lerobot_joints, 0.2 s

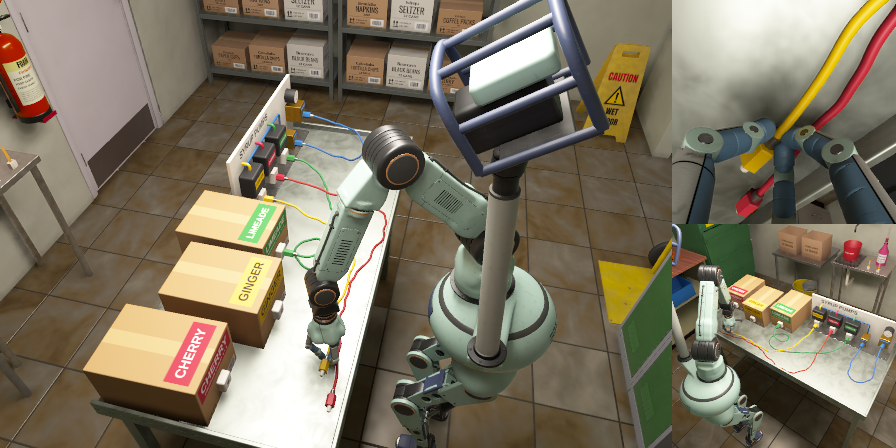R joints -41 31 121 5 23 -161, 267 298 17, -10 8 -99, -95 -29 7, 4, tips 0 -17 146, 2 4 146, -8 5 142. Torso joints 275. Base. Camera -22 929 1154, 28 -67 -69, -92 -39 0
{"j1.pos": -41.0, "j2.pos": 31.5, "j3.pos": 120.9, "j4.pos": 5.4, "j5.pos": 22.6, "j6.pos": -160.9, "grip.pos": 3, "thumb_x.pos": 0.0, "thumb_y.pos": -16.8, "thumb_z.pos": 145.8, "index_x.pos": 1.7, "index_y.pos": 4.2, "index_z.pos": 146.3, "middle_x.pos": -8.0, "middle_y.pos": 4.7, "middle_z.pos": 142.2, "t1.pos": 274.6, "forward.pos": 0.0, "left.pos": 0.0, "turn_left.pos": 0.0}

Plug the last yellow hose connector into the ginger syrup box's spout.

{"j1.pos": -41.0, "j2.pos": 30.5, "j3.pos": 121.0, "j4.pos": 5.2, "j5.pos": 23.5, "j6.pos": -160.7, "grip.pos": 8, "thumb_x.pos": 0.0, "thumb_y.pos": 4.1, "thumb_z.pos": 134.7, "index_x.pos": -23.3, "index_y.pos": -12.9, "index_z.pos": 124.1, "middle_x.pos": 8.1, "middle_y.pos": -5.4, "middle_z.pos": 130.9, "t1.pos": 274.7, "forward.pos": 0.1, "left.pos": 0.0, "turn_left.pos": 0.0}
